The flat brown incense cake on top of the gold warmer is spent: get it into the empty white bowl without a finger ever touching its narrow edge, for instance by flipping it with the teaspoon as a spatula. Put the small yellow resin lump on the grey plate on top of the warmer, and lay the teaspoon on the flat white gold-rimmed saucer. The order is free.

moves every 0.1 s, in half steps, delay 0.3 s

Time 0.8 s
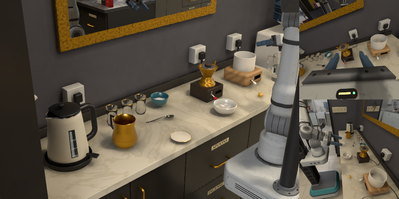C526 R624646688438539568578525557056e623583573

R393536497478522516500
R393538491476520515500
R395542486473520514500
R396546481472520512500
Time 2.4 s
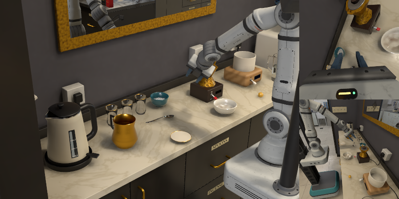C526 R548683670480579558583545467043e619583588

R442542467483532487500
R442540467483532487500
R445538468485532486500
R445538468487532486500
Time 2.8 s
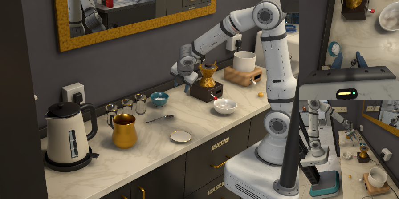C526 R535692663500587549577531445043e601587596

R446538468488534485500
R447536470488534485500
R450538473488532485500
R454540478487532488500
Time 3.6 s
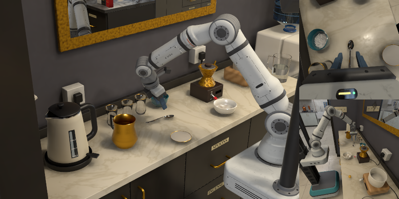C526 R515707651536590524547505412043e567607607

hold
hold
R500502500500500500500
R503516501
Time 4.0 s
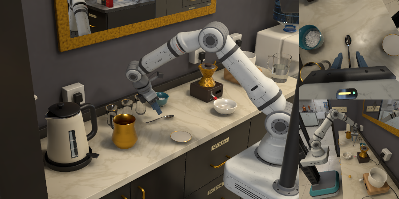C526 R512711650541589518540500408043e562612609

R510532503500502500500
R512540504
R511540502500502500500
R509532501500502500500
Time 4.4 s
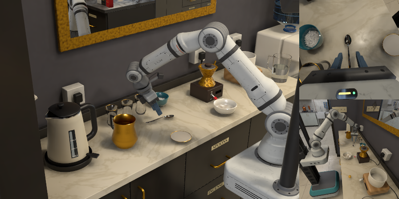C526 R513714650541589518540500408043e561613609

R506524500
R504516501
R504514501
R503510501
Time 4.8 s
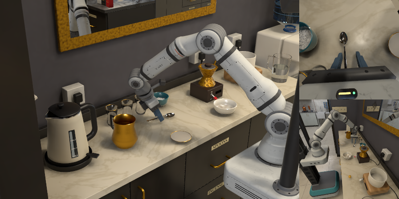C526 R515721651541589517538500408043e560615611

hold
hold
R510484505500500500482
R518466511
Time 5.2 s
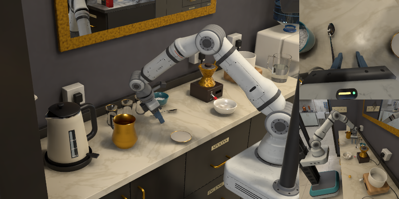C526 R515723651541590517538500408043e559615611

R524460526499500503500
R523468541498500505500
R520484557496500508500
R517494560497500510500
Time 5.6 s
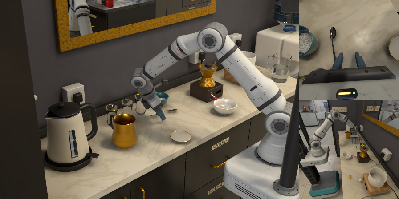C526 R518718653540590517538500408029e563612611

R512504553496502508500
R508508540498500507500
R504516524
R503520509
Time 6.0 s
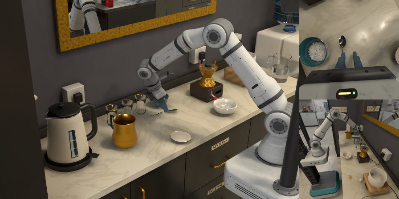C526 R521716665535592515538500407025e567611617

R501524502
R500522500
R500514500
hold
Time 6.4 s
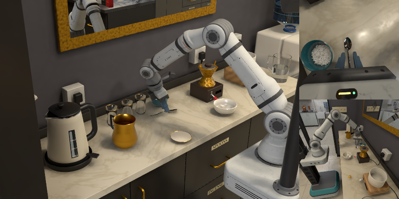C526 R522720668534593514538500408025e567613619

hold
hold
R499500503500500500476
R498500505
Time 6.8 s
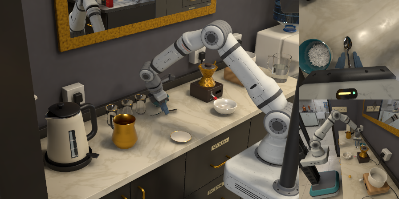C526 R522722668534593515538500408025e566613620

hold
hold
hold
hold
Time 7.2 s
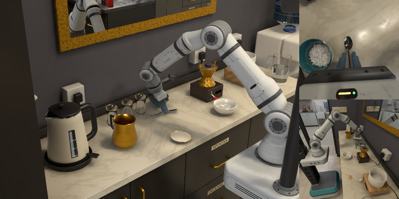C526 R521722669534593515538500408015e566614620

hold
hold
R505484490501496502500
R510472480501488502500
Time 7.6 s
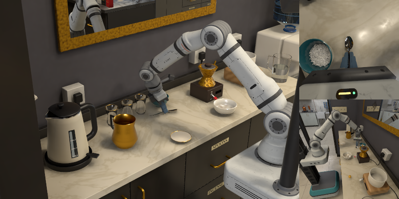C526 R521722669534593514538500408004e566614620

R514474478504476505500
R514488485506468504500
R514496491506464506500
R514498491505462507500
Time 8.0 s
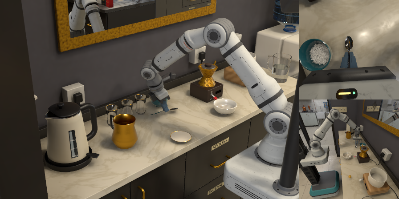C526 R523718666531593518546502411004e569609616

R516500490505462507500
R515500488506462506500
R513500489507462508500
R513500489507462508500
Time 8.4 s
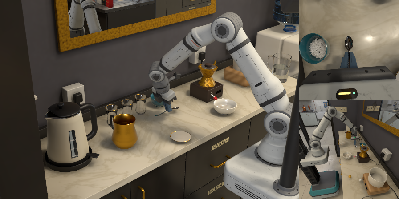C526 R526718664520594529567508426004e575603612

R514500491506464506500
R513500489506464506500
R513500489505462507500
R512502487505464507500
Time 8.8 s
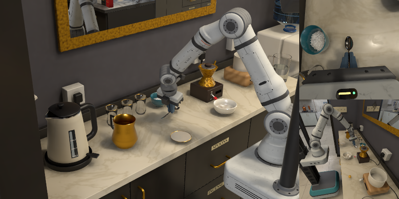C526 R529718662507593537583515447004e581598608

R511506490505470507500
R507510489504478505500
R505516490503484503500
R501518491503488501500
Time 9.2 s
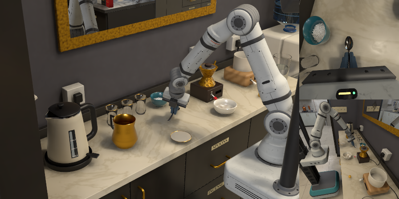C526 R531719660493591541593521469004e587594605

R500514494
R501506497500496500500
hold
hold
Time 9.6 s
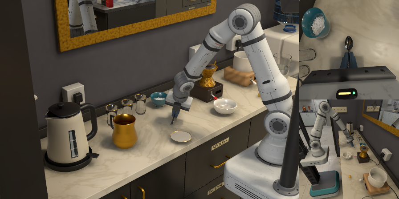C526 R532722658488590541595523478004e587595605

hold
R500502500
hold
hold
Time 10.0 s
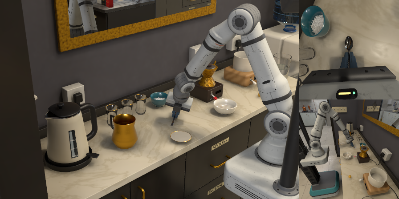C526 R532722658487590541595523479004e587594605

R500500500500500500522
hold
R499494498505502496500
R498488494509504490500
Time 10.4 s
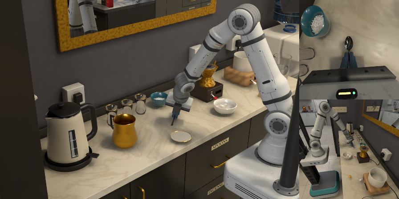C526 R532722658487590541595523479004e587594605

R497488491517504483500
R498494488524504479500
R497498486528506477500
R495498487528506477500
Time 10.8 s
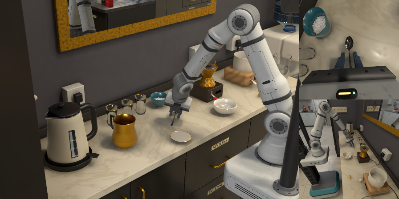C526 R531720657493588547596519479026e585595603

R495502487527506476500
R495504487528506477500
R495506487523504481500
R499508490516502486500
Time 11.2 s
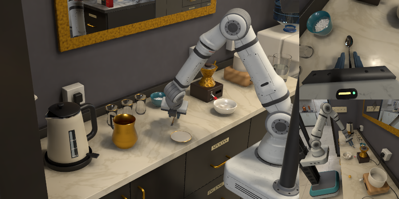C526 R531720654509577563597507477026e576599599

R501508496508502493500
R500508500
R500506500500500500500
hold
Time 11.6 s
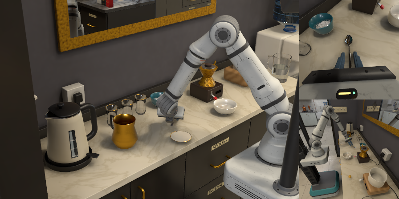C526 R530722652518567572597500475026e568604597

hold
R500502500499500498474
hold
hold
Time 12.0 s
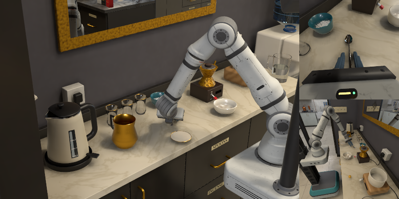C526 R530722652518567572597500475026e567604597

R504502499
hold
hold
hold
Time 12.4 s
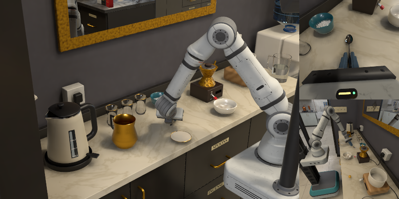C526 R530722652518567572597500475007e567604597

hold
R500480500499498503500
R500458500498494505500
R499444503496484512500
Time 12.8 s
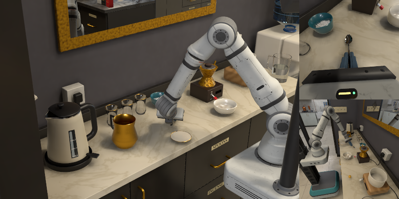C526 R530722652518567572597500475006e567604597

R500444506492474520500
R505444513491470522500
R513440519490470525500
R517438524491470524500
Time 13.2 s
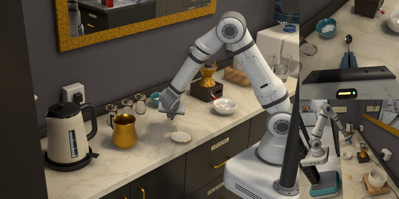C526 R530713652506570571599507485006e579596596

R522436526491470524500
R528432531493470523500
R534428537493468523500
R541424545495466521500
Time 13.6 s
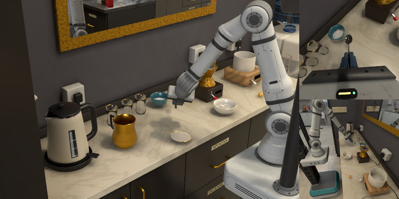C526 R533700657479573565597523506006e600587594

R548422551495466517500
R555424555497466510500
R561426559497466503500
R565434560496464495500
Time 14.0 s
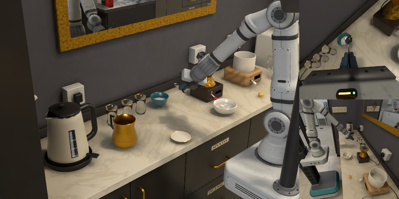C526 R540687665457571555590536524006e616584589

R567440559495464487500
R564446556494466483500
R561452553493468479500
R558458550492468477500
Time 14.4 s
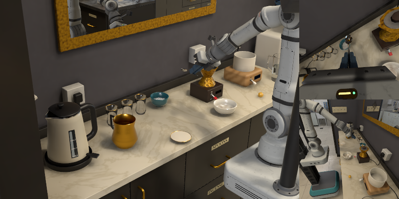C526 R554671678443573539580537547006e625583584

R557462548493470473500
R556468546490474472500
R556474544489476470500
R555482542488478470500
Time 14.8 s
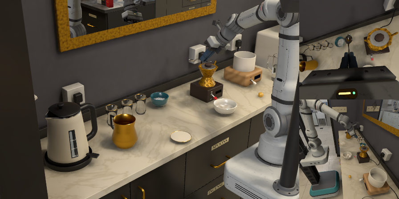C526 R566662689449583523573527563006e624583592

R557488542485480469500
R556496540483482470500
R554504538482484468500
R546506535483486470500
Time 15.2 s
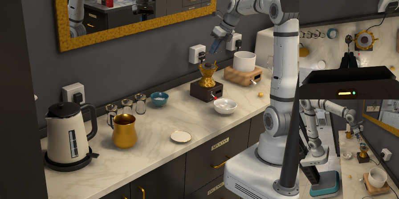C526 R577658697465593509567518572006e621586604

R540504529484490474500
R525502517490494484500
R511502507
hold
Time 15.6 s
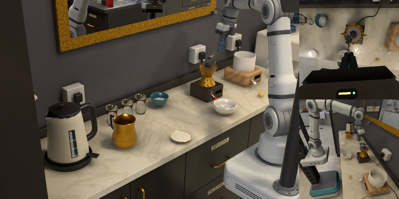C526 R587658705485599495563514577006e618590618

hold
R481502513
R464506525499500498500
R454516533
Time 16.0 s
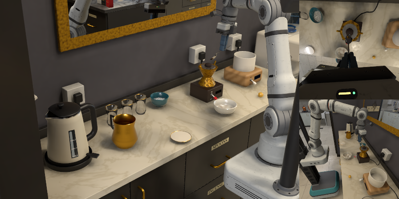C526 R589659706488599493562513577006e618591620

R458524532499500498500
R470532523
R481536513
R501528497
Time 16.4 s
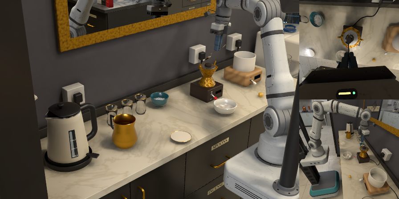C526 R581662711489599492563513577006e614595627

R519512487
R529500479
R531498479
R529498479
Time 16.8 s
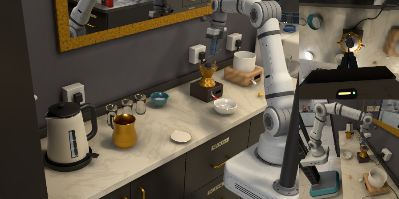C526 R580667712489599492563513577006e613596628

R526498483
R517498488
hold
hold
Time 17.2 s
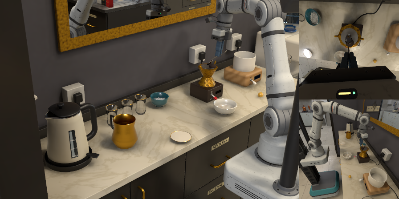C526 R586667708489599493563513577006e616593624

hold
R504498499
R505498496
R507498495
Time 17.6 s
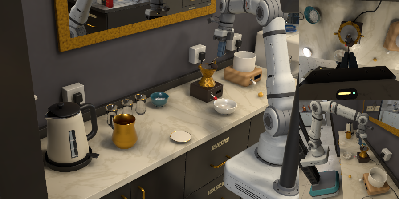C526 R587667707489599493563513577006e616593623

R506498494
R508498493
R508498493
hold
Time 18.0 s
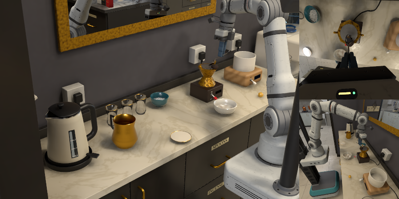C526 R588667706489599493563513577006e617592622

hold
hold
R497500503
R493496505
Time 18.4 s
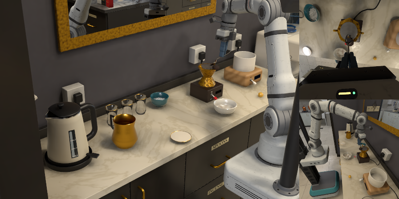C526 R589666705489599493563513577006e617592621

R490484508
R489474506501500504500
R501480497509500514500
R517494483517502524500
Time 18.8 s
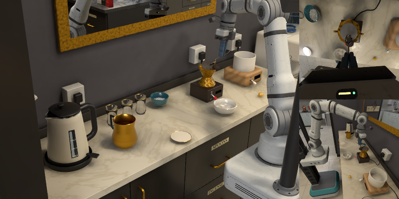C526 R588665706489599492563513577006e617592622

R533504474521504531500
R536508470521504531500
R536512470521504531500
R534512471521504531500
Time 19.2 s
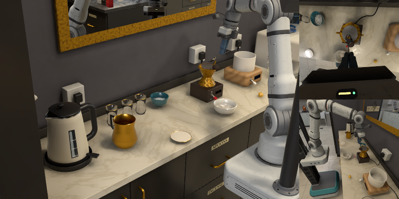C526 R590663704475597502562514577006e621588613

R531516474523502530500
R528522477523502530500
R523528481521502531500
R521530482521500531500
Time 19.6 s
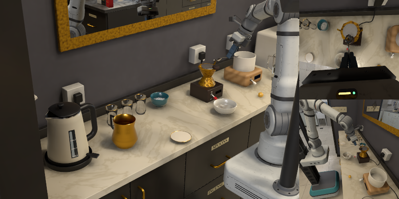C526 R597665699457589515561516578006e626585603

R520532485523500528500
R520532485523500528500
R518530485520500527500
R515526488517500524500
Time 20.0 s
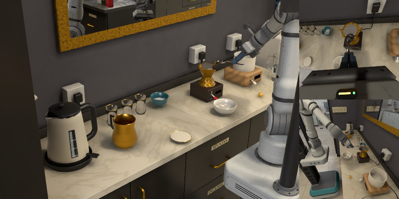C526 R602672695438573530557516580006e629584597

R509516495512500515500
R503504497
hold
hold
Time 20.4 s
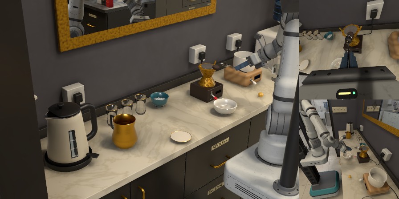C526 R605677693428559537555516582006e631585600

R506520500500498500500
R510540499
R505552502
R496548506
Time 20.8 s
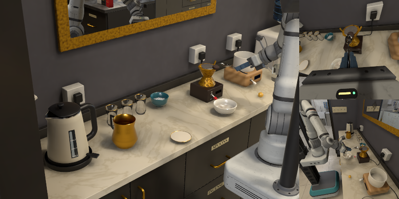C526 R605677693427557538555515582006e632585600

R488534508
R483520512
R481508513
R483500512
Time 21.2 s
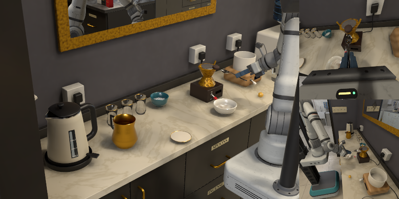C526 R606688693427557537554515583006e634587609

R490492508
R497488503
R498486501
R500488500
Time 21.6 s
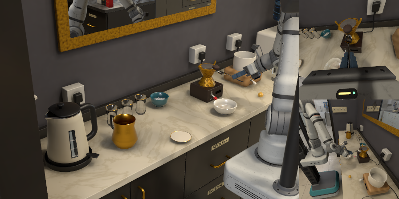C526 R602688696427557537554515583006e633588611

R501492497
R503496497
R505498496
R507500495
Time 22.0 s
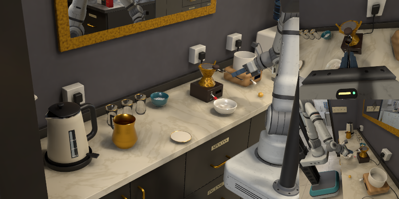C526 R602686696427557538554515583006e633587609

R506502494
R507504495
R502504499
R499506503
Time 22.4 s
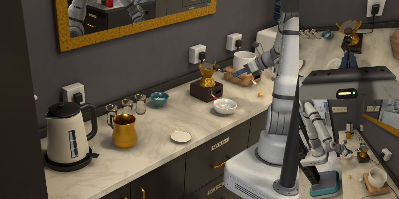C526 R603686695427557537554515583006e633587609

R493504505
R490500508
R491496505
R496494501
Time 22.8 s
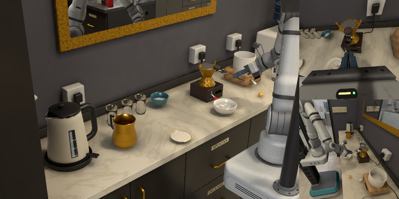C526 R603687695427557538554515583006e633587609

R503494497
R509498495
R510500492
R508502493
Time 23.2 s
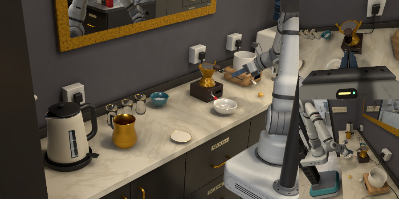C526 R602686696427557538554515583006e633587609

R505504496
R501506502
R496508506
R492510507
